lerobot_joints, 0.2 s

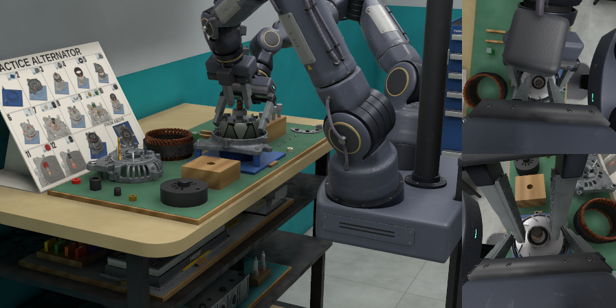R joints 29 46 60 110 -31 40 -49, 421 5 102, 0 64 -77, 100 1 0, 110. L joints -10 25 17 102 -3 51 -63, 422 6 154, 0 -42 -91, -100 -1 0, 34. Torso joints 499. Base. Camera -387 1596 547, 44 -85 -28, -89 -46 1
{"right_j1.pos": 29.3, "right_j2.pos": 45.6, "right_j3.pos": 59.5, "right_j4.pos": 109.6, "right_j5.pos": -30.5, "right_j6.pos": 40.0, "right_j7.pos": -48.9, "right_grip.pos": 100, "left_j1.pos": -9.9, "left_j2.pos": 25.0, "left_j3.pos": 16.8, "left_j4.pos": 102.3, "left_j5.pos": -3.3, "left_j6.pos": 51.2, "left_j7.pos": -62.7, "left_grip.pos": 31, "t1.pos": 498.7, "forward.pos": 0.0, "left.pos": 0.0, "turn_left.pos": 0.0}

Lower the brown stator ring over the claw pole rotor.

{"right_j1.pos": 29.6, "right_j2.pos": 45.5, "right_j3.pos": 59.7, "right_j4.pos": 109.6, "right_j5.pos": -30.3, "right_j6.pos": 40.4, "right_j7.pos": -49.1, "right_grip.pos": 100, "left_j1.pos": -9.8, "left_j2.pos": 24.9, "left_j3.pos": 16.8, "left_j4.pos": 102.2, "left_j5.pos": -3.2, "left_j6.pos": 51.5, "left_j7.pos": -62.8, "left_grip.pos": 31, "t1.pos": 498.5, "forward.pos": 0.0, "left.pos": 0.0, "turn_left.pos": 0.0}
